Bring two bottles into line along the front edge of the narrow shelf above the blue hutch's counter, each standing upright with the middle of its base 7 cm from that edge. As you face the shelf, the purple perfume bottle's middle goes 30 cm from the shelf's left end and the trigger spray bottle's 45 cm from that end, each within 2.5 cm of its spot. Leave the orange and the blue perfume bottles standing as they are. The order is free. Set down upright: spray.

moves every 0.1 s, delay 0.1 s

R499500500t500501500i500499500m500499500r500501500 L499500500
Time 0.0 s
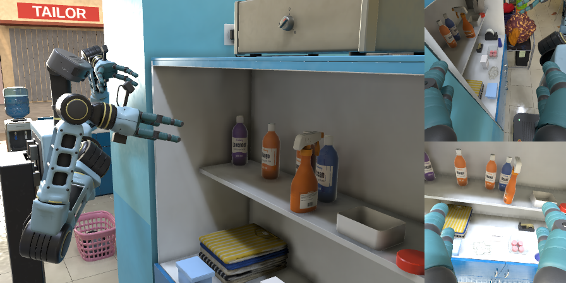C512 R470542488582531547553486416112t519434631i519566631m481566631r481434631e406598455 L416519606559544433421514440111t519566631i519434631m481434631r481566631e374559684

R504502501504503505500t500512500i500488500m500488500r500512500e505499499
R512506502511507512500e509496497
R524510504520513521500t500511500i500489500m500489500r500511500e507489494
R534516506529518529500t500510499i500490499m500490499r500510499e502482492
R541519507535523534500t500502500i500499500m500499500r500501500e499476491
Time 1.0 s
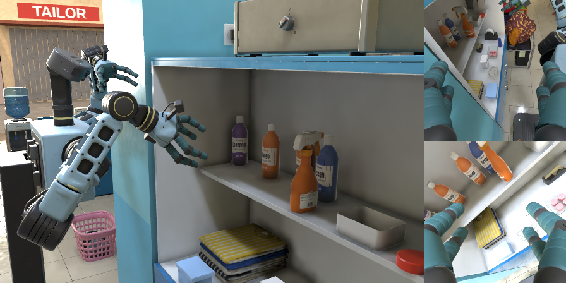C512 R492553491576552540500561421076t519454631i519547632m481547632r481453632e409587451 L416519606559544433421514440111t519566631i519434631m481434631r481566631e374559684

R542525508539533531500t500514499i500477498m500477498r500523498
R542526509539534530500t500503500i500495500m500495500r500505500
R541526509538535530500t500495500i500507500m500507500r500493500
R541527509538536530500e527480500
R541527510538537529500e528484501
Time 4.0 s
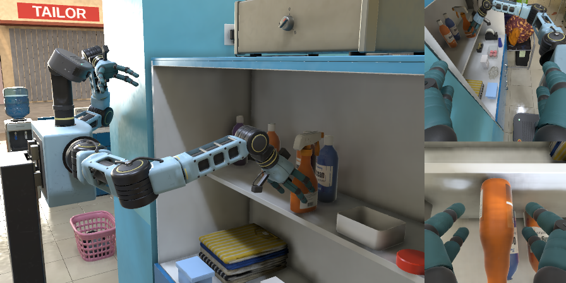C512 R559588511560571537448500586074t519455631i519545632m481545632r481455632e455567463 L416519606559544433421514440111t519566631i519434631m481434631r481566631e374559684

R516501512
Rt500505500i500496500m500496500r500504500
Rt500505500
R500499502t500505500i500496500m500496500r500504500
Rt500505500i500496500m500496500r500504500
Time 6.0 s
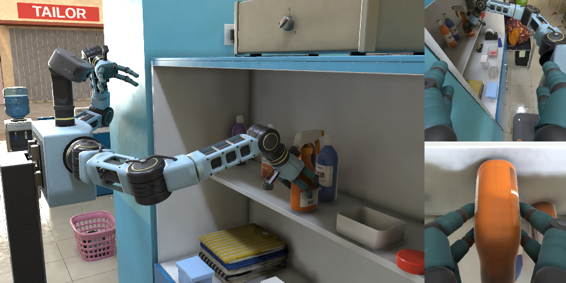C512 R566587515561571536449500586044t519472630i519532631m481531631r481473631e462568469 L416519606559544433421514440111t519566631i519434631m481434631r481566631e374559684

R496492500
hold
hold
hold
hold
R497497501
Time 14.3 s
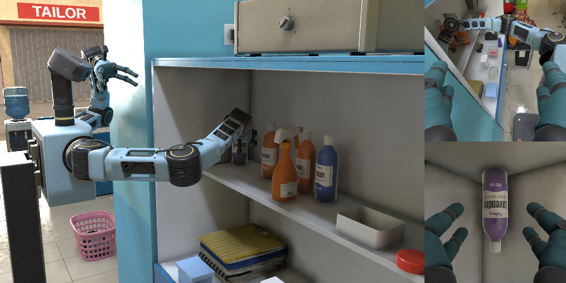C512 R526575612506549587400500507076t519454631i519547631m481546631r481454631e480568503 L416519606559544433421514440111t519566631i519434631m481434631r481566631e374559684

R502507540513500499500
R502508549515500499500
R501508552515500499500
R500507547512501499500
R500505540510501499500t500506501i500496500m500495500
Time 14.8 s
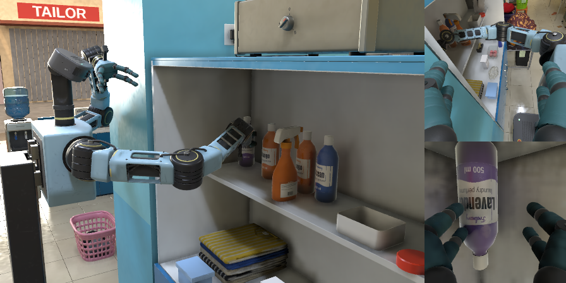C512 R527577628506533594400500506076t519454631i519547631m481546631r481452631e481573513 L416519607559544433421514440111t519566631i519434631m481434631r481566631e374559684

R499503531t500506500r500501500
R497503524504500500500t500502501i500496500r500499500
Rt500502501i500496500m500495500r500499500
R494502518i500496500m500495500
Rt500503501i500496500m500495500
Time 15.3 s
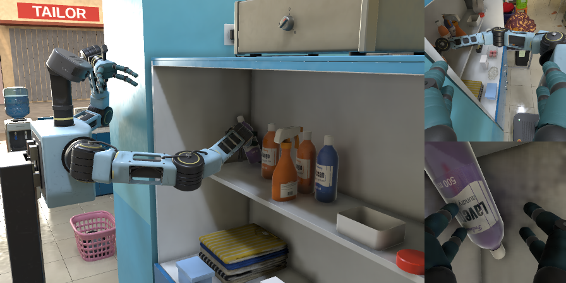C512 R529578635509526596400500509079t519447630i519542631m481541631r481452631e481576522 L416519604559544433421515440111t519566631i519434631m481434631r481566631e374559684

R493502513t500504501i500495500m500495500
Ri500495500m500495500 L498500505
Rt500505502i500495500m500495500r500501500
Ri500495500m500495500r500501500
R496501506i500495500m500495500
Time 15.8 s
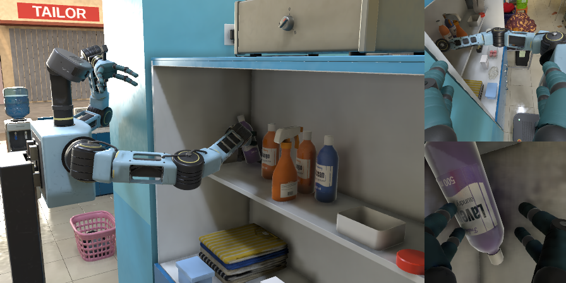C512 R528578638509527596400500509073t519446630i519536631m481534631r481449631e481576523 L416519606560544433421514440111t519566631i519434631m481434631r481566631e373559684

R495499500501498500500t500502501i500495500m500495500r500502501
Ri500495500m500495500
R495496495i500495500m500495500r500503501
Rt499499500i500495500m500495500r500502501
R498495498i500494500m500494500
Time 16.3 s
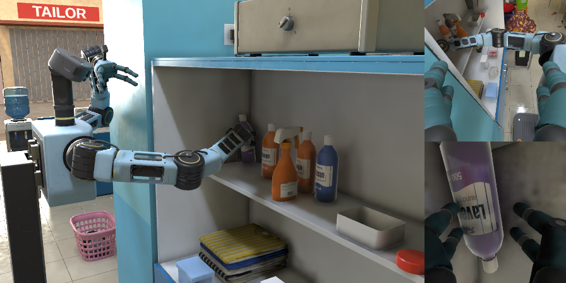C512 R528578639507526596400500507065t519448632i519529631m481527631r481447631e481577523 L415519606559544433421514440111t519566631i519434631m481434631r481566631e374558684

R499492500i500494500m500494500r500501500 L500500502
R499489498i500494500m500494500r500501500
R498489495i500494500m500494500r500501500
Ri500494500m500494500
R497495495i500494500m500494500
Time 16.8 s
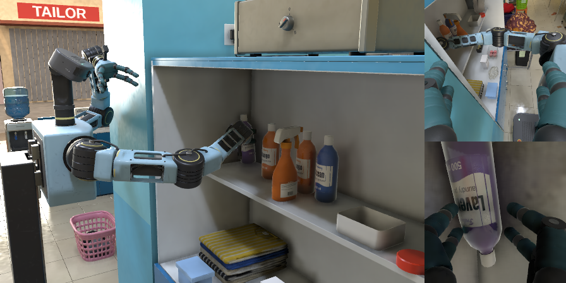C512 R528575638507526596400500507057t518447631i519520631m481518631r481447631e481576522 L416519607559544433421514440111t519566631i519434631m481434631r481566631e374559684

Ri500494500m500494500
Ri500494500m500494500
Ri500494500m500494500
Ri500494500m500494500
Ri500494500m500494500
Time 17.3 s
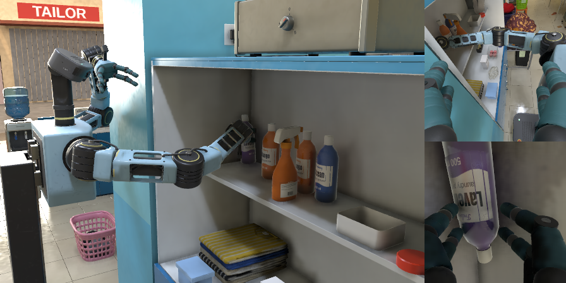C512 R528575637507526596400500507050t518447631i519513631m481511631r481447631e481576522 L416519607559544433421514440111t519566631i519434631m481434631r481566631e374559684

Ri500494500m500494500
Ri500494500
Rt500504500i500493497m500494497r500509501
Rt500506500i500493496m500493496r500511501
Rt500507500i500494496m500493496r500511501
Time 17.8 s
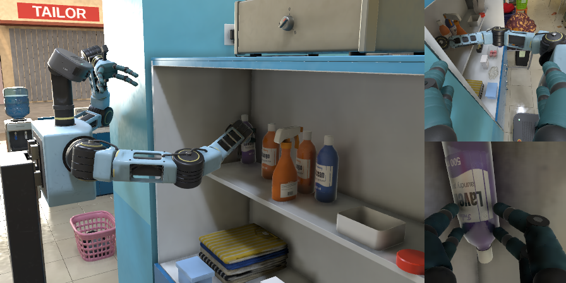C512 R528575637507526596400500507039t518449631i519504630m481503630r481449631e481576522 L416519606559544433421514440111t519566631i519434631m481434631r481566631e374559684

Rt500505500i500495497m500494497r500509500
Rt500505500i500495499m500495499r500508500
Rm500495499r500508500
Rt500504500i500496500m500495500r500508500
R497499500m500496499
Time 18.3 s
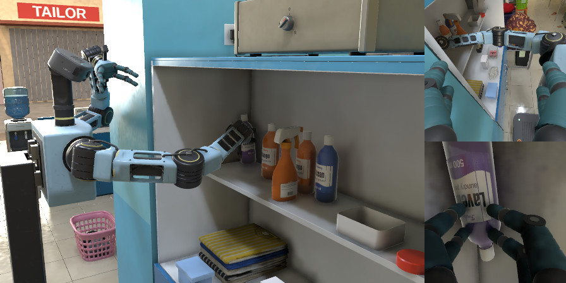C512 R528575637507526596400500507024t518457631i519497627m481497628r481456631e481576522 L416519606559544433421514440111t519566631i519434631m481434631r481566631e374559684

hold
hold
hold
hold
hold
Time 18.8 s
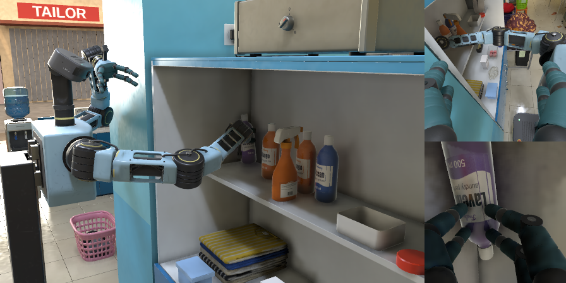C512 R528575637507526596400500507020t518459631i519495627m481494627r481458631e481576522 L416519606559544433421514440111t519566631i519434631m481434631r481566631e374559684

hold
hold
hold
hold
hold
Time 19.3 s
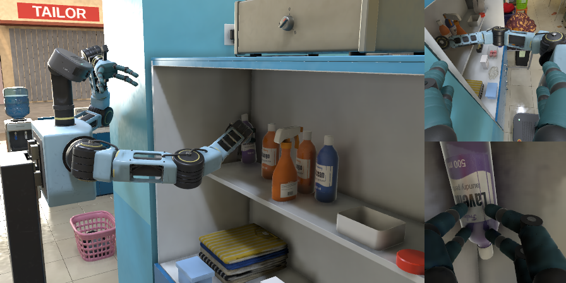C512 R528575637507526596400500507020t518459631i519495627m481493627r481458631e481576522 L416519606559544433421514440111t519566631i519434631m481434631r481566631e374559684

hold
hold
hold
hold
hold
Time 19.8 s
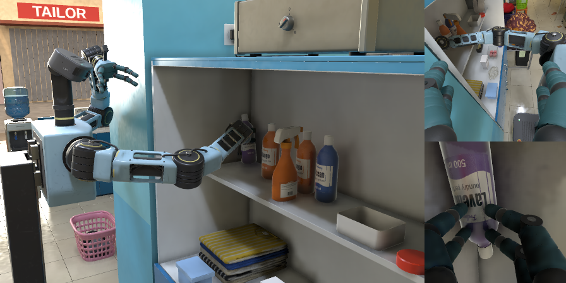C512 R528575637507526596400500507020t518459631i519495627m481493627r481458631e481576522 L416519606559544433421514440111t519566631i519434631m481434631r481566631e374559684

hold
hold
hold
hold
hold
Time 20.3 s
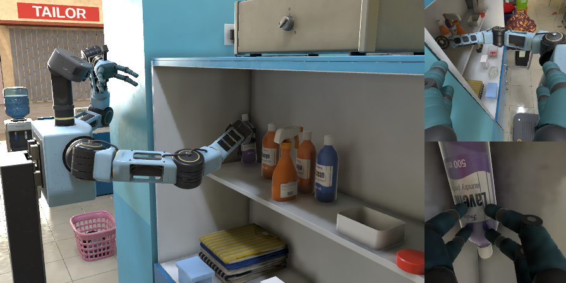C512 R528575637507525596400500507020t518459631i519495627m481493627r481458631e481576522 L416519606559544433421514440111t519566631i519434631m481434631r481566631e374559684

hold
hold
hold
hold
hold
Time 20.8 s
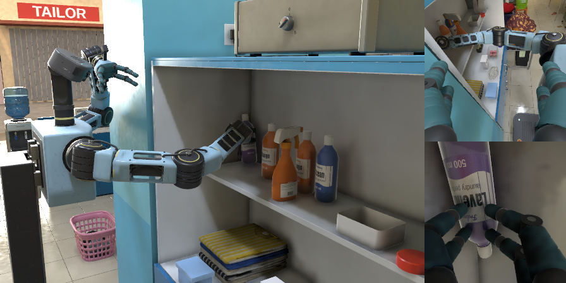C512 R528575637507525596400500507020t518459631i519495627m481493627r481458631e481576522 L416519606559544433421514440111t519566631i519434631m481434631r481566631e374559684

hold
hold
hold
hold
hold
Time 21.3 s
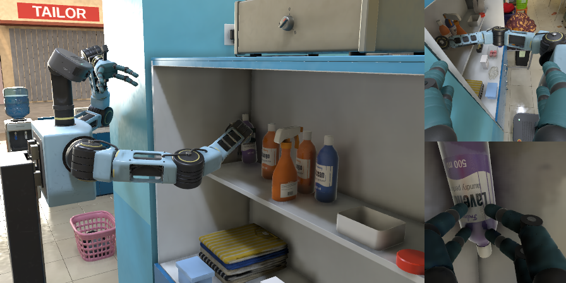C512 R528575637507525596400500507020t518459631i519495627m481493627r481458631e481576522 L416519606559544433421514440111t519566631i519434631m481434631r481566631e374559684

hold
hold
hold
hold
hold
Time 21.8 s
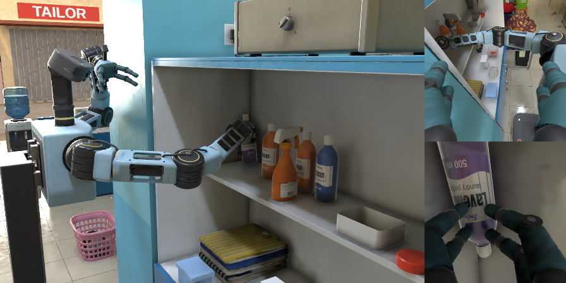C512 R528575637507525596400500507020t518459631i519495627m481493627r481458631e481576522 L416519606559544433421514440111t519566631i519434631m481434631r481566631e374559684

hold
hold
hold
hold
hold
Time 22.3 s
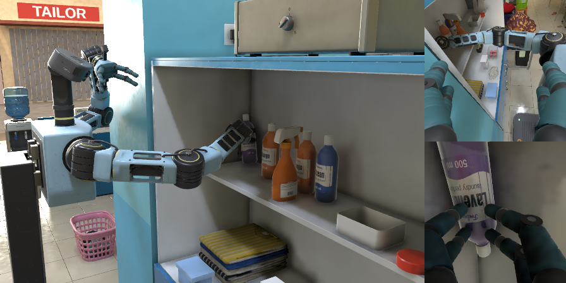C512 R528575637507525596400500507020t518459631i519495627m481493627r481458631e481576522 L416519606559544433421514440111t519566631i519434631m481434631r481566631e374559684

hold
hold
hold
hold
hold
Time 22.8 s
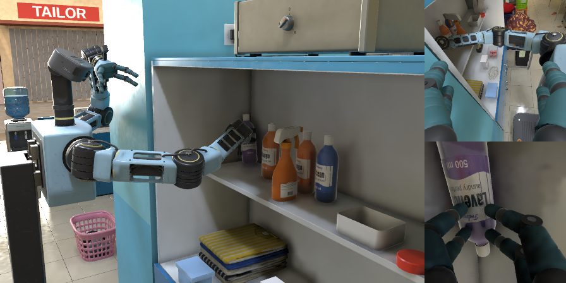C512 R528574637507525596400500507020t518459631i519495627m481493627r481458631e481576522 L416519606559544433421514440111t519566631i519434631m481434631r481566631e374559684

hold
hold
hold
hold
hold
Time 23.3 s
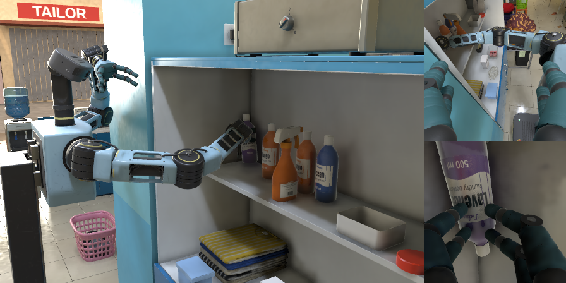C512 R528575637507525596400500507020t518459631i519495627m481493627r481459631e481576522 L416519606559544433421514440111t519566631i519434631m481434631r481566631e374559684

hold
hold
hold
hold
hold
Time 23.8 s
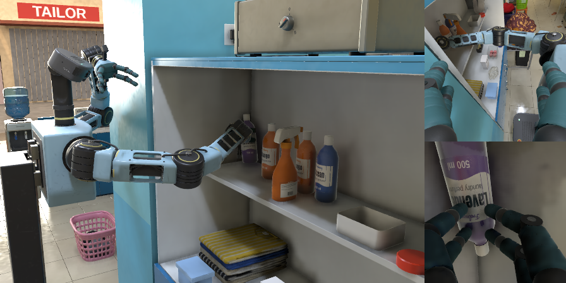C512 R528575637507525596400500507020t518459631i519495627m481493627r481459631e481576522 L416519606559544433421514440111t519566631i519434631m481434631r481566631e374559684

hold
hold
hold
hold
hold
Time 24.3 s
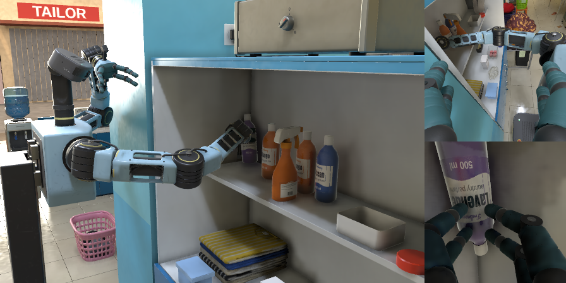C512 R527575637507526596400500507020t518459631i519495627m481493627r481460631e481576522 L416519606559544433421514440111t519566631i519434631m481434631r481566631e374559684

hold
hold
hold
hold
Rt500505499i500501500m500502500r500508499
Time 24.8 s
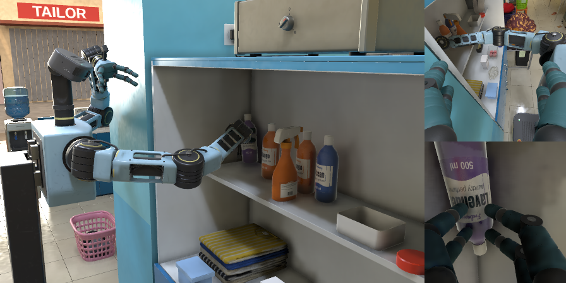C512 R527575637507526596400500507020t518459631i519495627m481493627r481460631e481576522 L416519606559544433421514440111t519566631i519434631m481434631r481566631e374559684

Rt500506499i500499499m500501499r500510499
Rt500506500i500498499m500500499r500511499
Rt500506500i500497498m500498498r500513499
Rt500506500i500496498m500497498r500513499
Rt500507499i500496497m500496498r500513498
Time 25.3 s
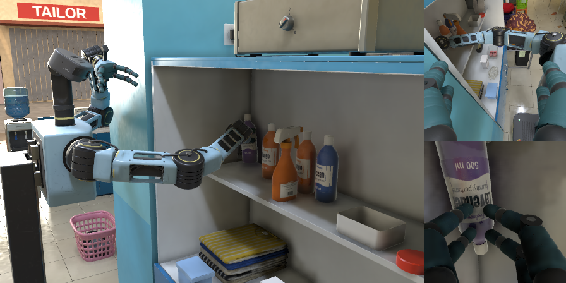C512 R528575636507525596400500507011t518466631i519493626m481493626r481467630e481576522 L416519606559544433421514440111t519566631i519434631m481434631r481566631e374559684

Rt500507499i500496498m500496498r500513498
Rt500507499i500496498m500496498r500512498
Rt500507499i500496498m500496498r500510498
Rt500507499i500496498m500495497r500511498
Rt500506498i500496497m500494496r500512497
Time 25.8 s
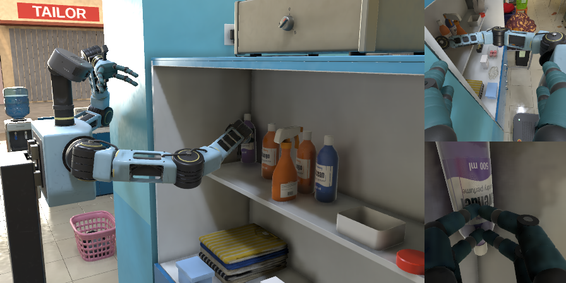C512 R527575637507526596400500507000t518476630i519488623m481491625r481479629e481576522 L416519606559544433421514440111t519566631i519434631m481434631r481566631e374559684

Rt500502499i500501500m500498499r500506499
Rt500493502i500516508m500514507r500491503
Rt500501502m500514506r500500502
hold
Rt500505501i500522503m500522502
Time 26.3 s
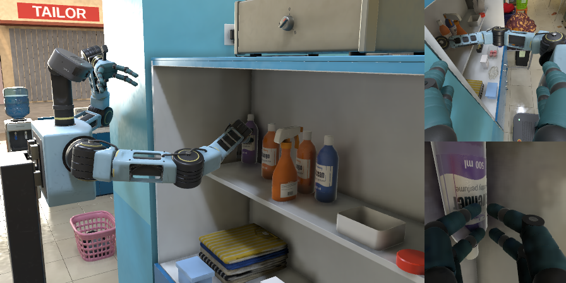C512 R527575637506526596400500507009t518477631i519502630m481502630r481479631e481576522 L415519606559544433421514440111t519566631i519434631m481434631r481566631e374559684

R500500498m500518501
R499500496t500502500i500515500
R498499494
R498499493
R498499492
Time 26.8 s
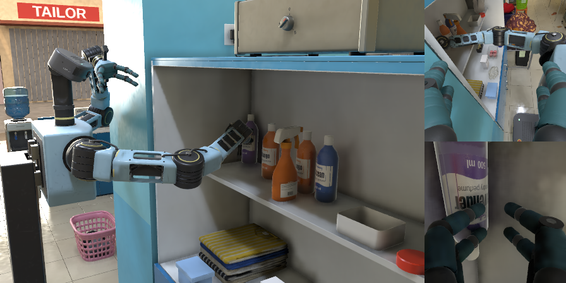C512 R527575637507526596400500507023t518480631i519519631m481520631r481481631e481576521 L416519607559544433421514440111t519566631i519434631m481434631r481566631e374559684

R498499492r500499501
R498500491
R498500490
R497500489
R497499488
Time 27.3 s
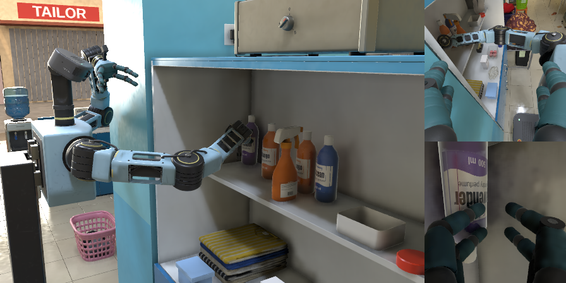C512 R527575633507526596400500507024t518480631i519520631m481520631r481481631e481576518 L416519607559544433421514440111t519566631i519434631m481434631r481566631e374559684

R498499485499501500500r500498500
R497499484499502500500t500493500i500506500m500506500r500491500
R497499484497505500500t500481500i500518500m500518500r500480500
R497499485495507501500t500475500i500525500m500525500r500475500
R496500487493511501500
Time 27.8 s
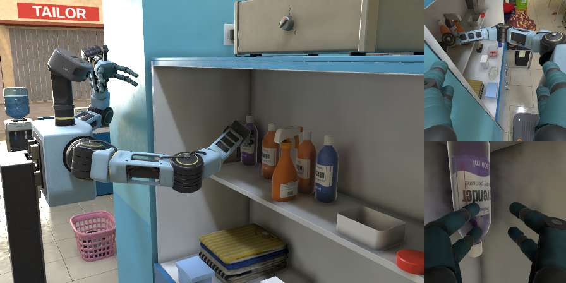C512 R526575628510527596401500510044t518469632i519529632m481529632r481470632e481576512 L416519607559544433421514440111t519566631i519434631m481434631r481566631e374559684

R496500488491513501500
R495501489489516502500
R495500489488518503500
R496500489489518503500e497468494
R497500489490518504500
